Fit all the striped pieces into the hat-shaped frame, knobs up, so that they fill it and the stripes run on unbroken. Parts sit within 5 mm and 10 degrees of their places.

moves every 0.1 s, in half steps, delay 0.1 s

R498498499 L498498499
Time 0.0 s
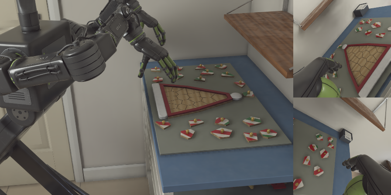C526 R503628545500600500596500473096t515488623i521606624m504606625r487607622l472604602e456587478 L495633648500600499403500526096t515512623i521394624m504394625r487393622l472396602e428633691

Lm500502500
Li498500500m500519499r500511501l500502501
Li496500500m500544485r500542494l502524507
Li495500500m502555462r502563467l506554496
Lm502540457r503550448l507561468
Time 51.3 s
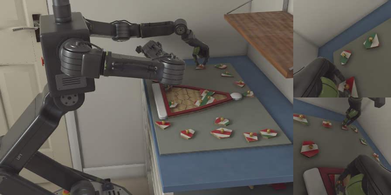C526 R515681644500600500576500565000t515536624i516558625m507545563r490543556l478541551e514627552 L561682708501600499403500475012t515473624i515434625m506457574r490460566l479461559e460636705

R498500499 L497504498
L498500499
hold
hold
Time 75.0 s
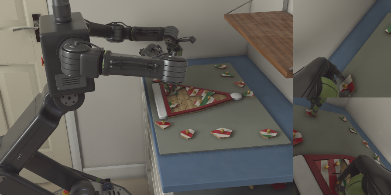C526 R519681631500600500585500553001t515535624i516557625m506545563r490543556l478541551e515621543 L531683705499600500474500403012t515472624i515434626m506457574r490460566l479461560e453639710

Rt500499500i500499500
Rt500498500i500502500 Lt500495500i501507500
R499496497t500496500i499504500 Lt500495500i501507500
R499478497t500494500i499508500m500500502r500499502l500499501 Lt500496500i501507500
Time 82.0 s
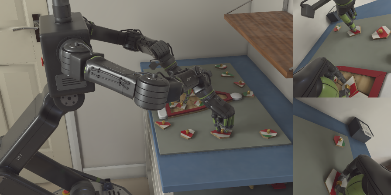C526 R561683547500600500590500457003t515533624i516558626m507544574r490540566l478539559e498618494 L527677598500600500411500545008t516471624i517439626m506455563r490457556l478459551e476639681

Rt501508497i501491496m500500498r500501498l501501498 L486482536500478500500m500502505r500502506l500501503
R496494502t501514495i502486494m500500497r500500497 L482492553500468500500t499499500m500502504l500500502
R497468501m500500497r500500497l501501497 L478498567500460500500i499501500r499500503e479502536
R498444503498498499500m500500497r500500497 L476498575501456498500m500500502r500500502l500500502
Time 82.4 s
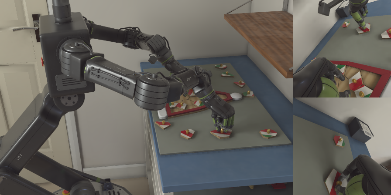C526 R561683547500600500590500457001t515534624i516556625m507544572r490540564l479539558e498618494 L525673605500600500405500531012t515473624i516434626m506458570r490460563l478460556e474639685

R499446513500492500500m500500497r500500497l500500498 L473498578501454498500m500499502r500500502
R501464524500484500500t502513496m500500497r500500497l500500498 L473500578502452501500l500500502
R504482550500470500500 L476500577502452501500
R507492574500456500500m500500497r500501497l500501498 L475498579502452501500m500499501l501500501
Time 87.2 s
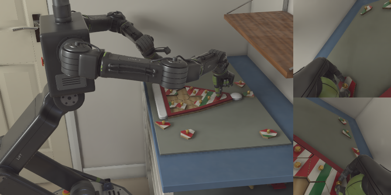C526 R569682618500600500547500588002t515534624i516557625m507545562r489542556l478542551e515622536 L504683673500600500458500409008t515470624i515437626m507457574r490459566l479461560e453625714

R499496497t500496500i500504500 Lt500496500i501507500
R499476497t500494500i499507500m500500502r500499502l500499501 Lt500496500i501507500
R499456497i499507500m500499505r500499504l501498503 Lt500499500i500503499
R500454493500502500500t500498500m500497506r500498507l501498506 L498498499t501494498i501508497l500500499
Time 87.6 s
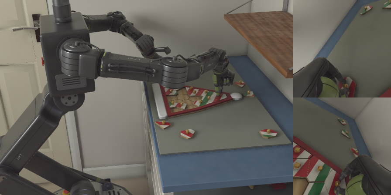C526 R569679618500600500547500588010t515529624i515563625m507545564r490542557l478541552e515622536 L505683673500600500458500409002t515467625i516443627m507457574r490459566l479461560e453625714

R505466484500504500500m499499506l500500504 L498494499t501488496i502512495m500500497r500500497l500500498
R512482467500508500500r500500504l500500502 L498470499t502485495i503515494l501500497e506468502
R519492453500512500500m500501504r500500502l500500502 L499446497500502500500m500500497r500500497e511438502
R525496440500516500500m500501503r500500502 L502448489500508500500t502485495m500500497r500500497l501499497e509442501
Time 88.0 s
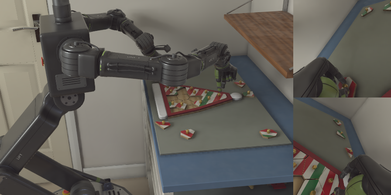C526 R571673613500600499551500586012t515528624i515566625m506543570r490540563l478540556e515618533 L504679673500600500458500409001t515466624i517444626m507457571r490460563l479461557e453623714

R526498434500516500500m500500502r500500502 L506464480500516500500t501489497i501510497m500500497r500500497e509464497
R528498430500516500500m500500502l501500501 L516482465500532500500t501493498i500507498m500500497r500500497l500500498e512482493
R527500429500518500500r500500501 L523494450500546500500m500500497r500500497l500500498e516492489
R528496430501518498500e491498466 L530496436500560500500m500500497r500499498l500499498e519490489
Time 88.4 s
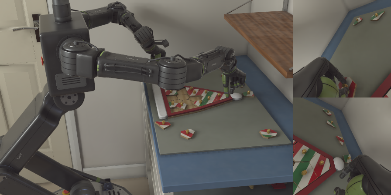C526 R577673599500600500561500579012t515528624i515566625m506543573r490540565l478540558e513617525 L507673668500600500443500418001t515466624i516443626m507456568r490460560l479461554e456614714

R527500429500518500500l500499501 L531498427500568500500m500499498e517502485
R529492433500518500500 L534494425498570499500i501509497l500499499e514504490
R527504432500516500500 L533502426498570499500t502491498i502510497m500499499r499499499e512506489
R527500432500516500500 L533500426498572499500t502490497i502512496m500500498l500499499e515502488
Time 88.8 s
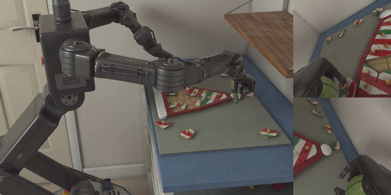C526 R583673586500600500570500572012t515528624i515566625m507543574r490540566l478539559e511617518 L513673654500600501414500450001t515466624i516443626m507456565r490459558l479459553e459613711

R529490433501518498500 L534494425498572499500t502488496i502513495m500500498r500499498e516494486
R524504430499518502500 L532502425498572499500t501486496i502514495e518500483
R530492431498518499500 L536494426497570498500t502485495i503515494r500499499l500500499e522490481
R527500432498518499500 L533500426498570499500
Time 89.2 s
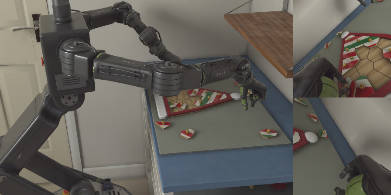C526 R590673569500600500579500561012t515528624i515566625m507543574r490540566l478539559e509617512 L521673636500600501400500507001t515466624i516444626m507455563r490458556l478458551e463612708

R527498432500518500500e495500492 L534496425498572499500
R526496434500516500500e498494496 L534494425498572499500
R526498434500516500500 L534498429498570499500
R523500439500516500500 L528502435497564501500
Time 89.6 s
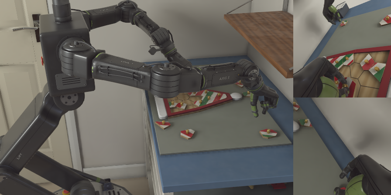C526 R596673554500600500586500550012t515528624i515566625m507543574r490540566l478539559e508617510 L529673620500600501418499557001t515466624i517444626m507455563r490457556l478458551e470610700

R521494449498514499500 L527498444497554498500
R513504465498510499500 L517504459497540498500
R506510480 L508512477498524499500
R501514491500502500500 L503520492500512500500
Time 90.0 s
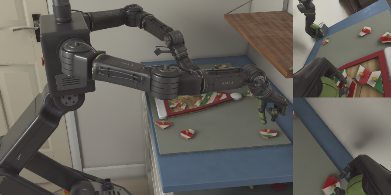C526 R601674544500600500591500542012t515528624i515566625m507543574r490540566l478539559e508618510 L534674609500600500442500582001t515466624i517444626m507455563r490457556l478458551e476612691

R498514499 L498524499t502490497i501510496
R498508503 L497514501t502494499i500506498
Lt501493498i500507498m500500501l500500501
Lr500500501
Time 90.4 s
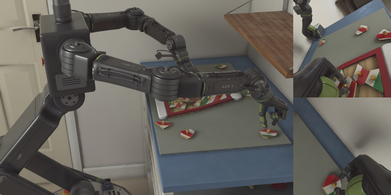C526 R601677543500600500591500542012t515528624i515566625m507543574r490540566l478539559e508619510 L534678608500600500445500584002t516466624i517444626m507455563r490457556l478458551e477616689

hold
hold
hold
R495496504 L498498503
L497498505
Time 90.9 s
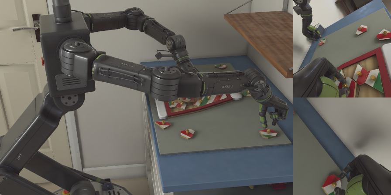C526 R601677543500600500591500542012t515528624i515566625m507543574r490540566l478539559e508619511 L534678608500600500445500584001t516466624i516443626m507455564r490457557l478458552e477616689

hold
hold
hold
R499500502 L497498501500506500500
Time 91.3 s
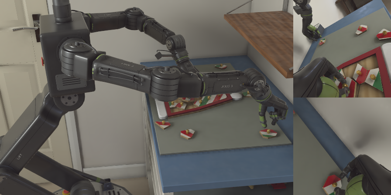C526 R601677544500600500591500542012t515528624i515566625m507543574r490540566l478539559e508619510 L534678608500600500445500584001t516466624i516443626m507455564r490457557l478458552e477616690

R501504503 L496500500498520499500
R500506504 L496502500498522499500
R498506503 L494504501500512500500
R497506501 L497504501
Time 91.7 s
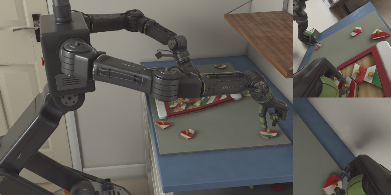C526 R601678544500600500591500542012t515528624i515566625m507543574r490540566l478539559e508620511 L534679608500600500455500589001t516466624i516443626m507455564r490457557l478458552e477618689

R497506501 L497504501t499494498i501508497m500500501r500500501l501501501
R496506502 L497504501
R496508502 L497504501
R497508501 L497504501
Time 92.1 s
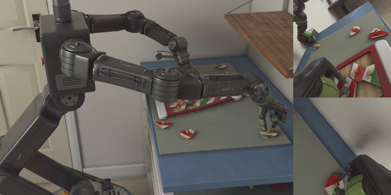C526 R601680544500600500591500542012t515528624i515566625m507543574r490540566l478539559e508621512 L534680608500600500455500589002t515467624i516444626m507455565r490457558l478459553e477619689

R497506501 L497504501
R497506501 L497504501
R497504501
R497502501
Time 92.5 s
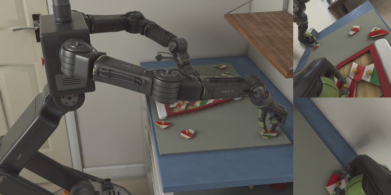C526 R601682544500600500591500542012t515528624i515566625m507543574r490540566l478539559e508622512 L534681608500600500455500589002t515467624i516444626m507455565r490457558l479459553e477620689

R496498502
hold
hold
L499498502
L499498502501498498500
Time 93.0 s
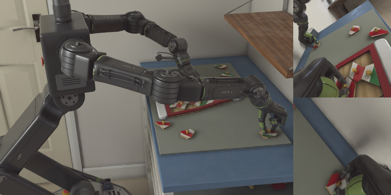C526 R601683544500600500591500542012t515528624i515566625m507543574r490540566l478539559e508623512 L534681608500600500455500589002t515467624i516444626m507455565r490457558l479459553e477620689

L497498501500492500500
L497498501500490500500
hold
hold
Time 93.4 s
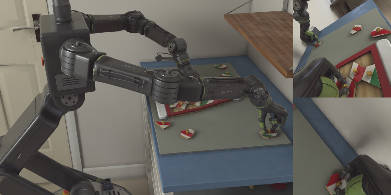C526 R601683544500600500591500542012t515528624i515566625m507543574r490540566l478539559e508623512 L534681608500600500452500588002t515467624i516444626m507455565r490457558l479459553e477619689

hold
Rt500504500i500495500 Lt501496499i501503499
L499500502t501500500i500500501
Rt500504500i500495500 Lt500502500i500498500
Rt500503500i501495500 L497496501t499504500i499496499
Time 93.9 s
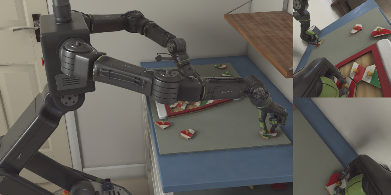C526 R601683544500600500591500542007t515531624i515563626m507543574r490540566l478539559e508623512 L534682608500600500451500587003t515467624i516443626m507455565r490457558l479459553e477619689

Rt500503500i501495500 L497476501t500507500i499491499m500500502r500501502l500500502e503482499
Rt500503500i501495500 L497456501m500499503l500501504
Rt500499500i500497500 L499454509t500501500m500501506
R497492501t500505499i500494498 L500466519500502500500r500500502l500501504
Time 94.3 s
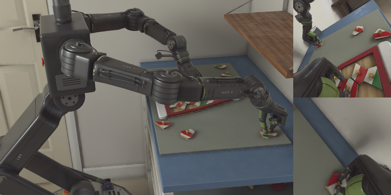C526 R601683544500600500591500542003t515533624i516558626m507544574r490540566l478539559e508623512 L534677608500600500451500587013t515473624i515436625m507455567r490458560l478460555e477616689

R497468501t501511497i502489496m500500497r500500497l501501498 L501482539500504500500m499500502l501501503
R496444502t501515495i502487495e498470492 L503492554500504500500m499500502r500500502l501500502
R487446513500506500500m500500497r500500497l501501497 L503496569500506500500i500501500m500500502r500500502
R474464526500516500500t501515495i502486495m500500497r500500497 L504496574498508499500m500500502l500500501
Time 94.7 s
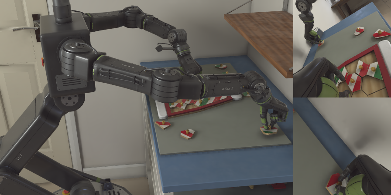C526 R601678544500600500591500542001t515534624i516556625m507544572r490540564l479540558e508620511 L535673615500600500453500588012t515472624i515434626m506456571r490458562l479461559e475615694

R458482542500526500500t502514496m500500497l500500498 L504498574500506500500m500500502r500500502
R446492558500534500500m500500497r500500497l500500498 L505498570500506500500
R433498571499544502500 L505496565500506500500e481502521
R425498580499550502500m500500497r500501497l500501498 L504498567500506500500r500501501
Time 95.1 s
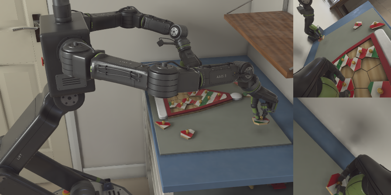C526 R594673552500600500597500526000t515535624i516556626m507544568r490540561l479540555e506614506 L536673630500600500457500590012t515472624i515434626m506456574r490458564l479461560e469618701

R419496588500554500500 L504496567500506500500
R412498596500560500500m500500497r500501498l500501498 L506498573500506500500r500501501
R408496602500564500500 L505496577500506500500
R403496606500566500500m500501498r500501498l500501498 L506498580500506500500
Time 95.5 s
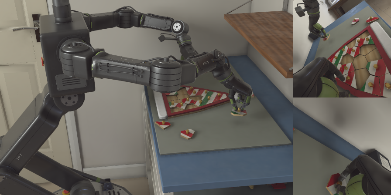C526 R577673570500600500599500486000t515535624i516556626m507544565r490541558l478541553e509613511 L538672645500600500461500592012t515472624i515434626m506456574r490459565l479461560e465619705

R404498605499566502500 L507498578500506500500e493502507
R404500605501566503500e524514632 L505496577500506500500e493496507
R401500605501566503500e515502643 L505494577501508498500
R399500604501566503500e503478647 L507496578501508498500
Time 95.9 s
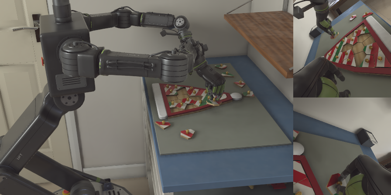C526 R557673593501600500581499442001t515535624i516556626m507545564r490542556l478542551e515615534 L540672662500600499466501594012t515472624i515434626m506456574r490460566l479461560e462619708

R404498600499564502500e489470646 L506498575500506500500
R414498590499558502500e479492629 L506498575502506501500
R428500575501548503500e474512602 L507498571502506501500
R449506550501534503500 L507496564501506498500
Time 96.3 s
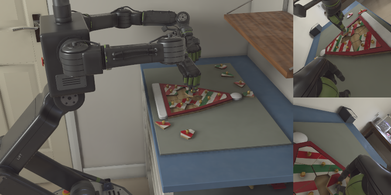C526 R540673612501600500552499414001t515535624i516556626m507545563r490542556l478542551e514611563 L541672677500600499470501595012t515472624i515434626m506456574r490460566l479461560e463619707

R471514527501520503500 L504496550501506498500
R487524509 L502498534
R496522502 L501496517502502501500
R498514499 L498496506
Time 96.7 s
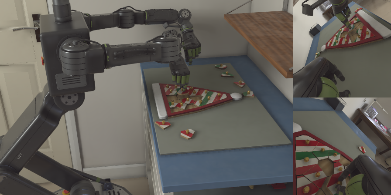C526 R531676622499600499531500405001t515535624i516556626m507545563r490542556l478542551e510615573 L543672691501600499474501597012t515472624i515434626m506456574r490460566l479461560e467619704

R499502497501500498500 L497496501
R498498496
hold
hold
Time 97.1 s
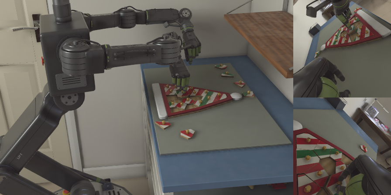C526 R531678622500600500531500405001t515535624i516556626m507545563r490542556l478542551e510616573 L543672692500600500475500597012t515472624i515434626m506456574r490460566l479461560e467619703

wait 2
R500498496 L499498494
R502498494
L499498494
hold
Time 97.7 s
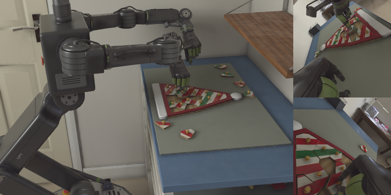C526 R531678621500600500531500405001t515535624i516556626m507545563r490542556l478542551e510616573 L543672692500600500475500597012t515472624i515434626m506456574r490460566l479461560e468619702

hold
L497496498
R497498501
R500500504500502500500
R501502506
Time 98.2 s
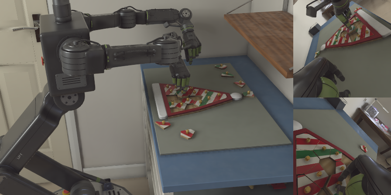C526 R531678622500600500531500405001t515535624i516556626m507545563r490542556l478542551e510616573 L543672692500600500475500597012t515472624i515434626m506456574r490460566l479461560e468619702

R501504503
R498506499
R498506496
R498506496
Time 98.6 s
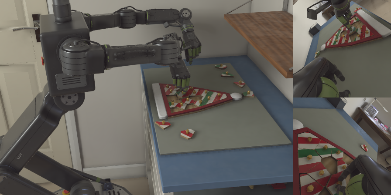C526 R531680623500600500531500405001t515535624i516556626m507545563r490542556l478542551e510617574 L543672692500600500475500597012t515472624i515434626m506456574r490460566l479461560e468619702

R498506496t503515495m500500499r500501500
R497504498
R497502498
hold
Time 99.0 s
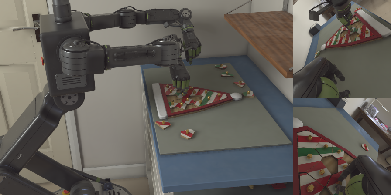C526 R531681622500600500531500405001t516535624i516556626m507545563r490543556l478542551e510618574 L543672692500600500475500597012t515472624i515434626m506456574r490460566l479461560e468619702

hold
R499500497t502512496i502489496
Rt501504499i501496499
Rt500499500i500501500
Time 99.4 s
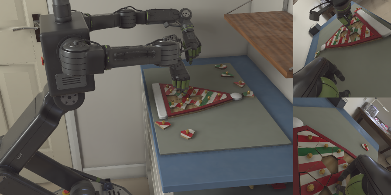C526 R531681622500600500531500405001t516535624i516557626m507545563r490543556l478542551e510618574 L543672692500600500475500597012t515472624i515434626m506456574r490460566l479461560e468619702

R499496497t500497500i499503500
R499478497t500496500i499505500e502484501
R498458496t500493500i499509500m500500502r500499504l500500502e503472502
R500456493500492500500t500496500i500507500m500499507l501498505
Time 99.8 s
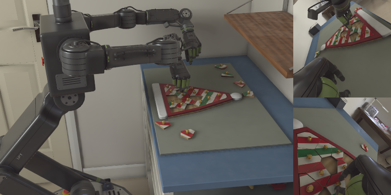C526 R531679622500600500531500405007t516531624i515561626m507545563r490543556l478542551e510617574 L543672692500600500475500597012t515472624i515434626m506456574r490460566l479461560e468619702

R506466487500478500500i500504500m500499505r500497504l501497505
R515484476500460500500m499499507r500499505l501498505e513460465 Le503504495
R521494468500446500500m499500505r500499505l500500503e515452450 L498498496
R523496465500438500500i500499500m500500505r500501503l500500502
